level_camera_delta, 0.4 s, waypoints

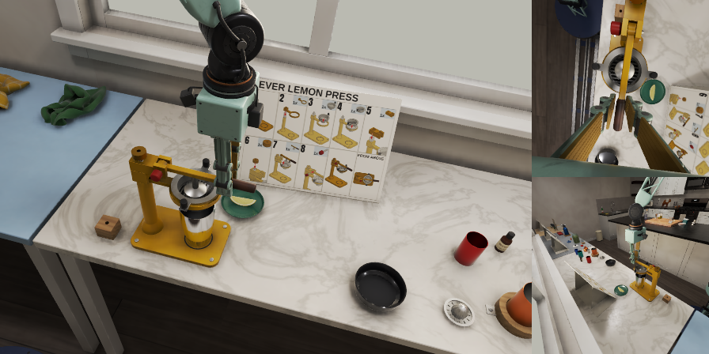R -31 635 612, 0 100 0, 24 0 97, 24. Base. Camera 879, 6 71 70, 100 -8 0

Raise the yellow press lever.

R500490500500500500492
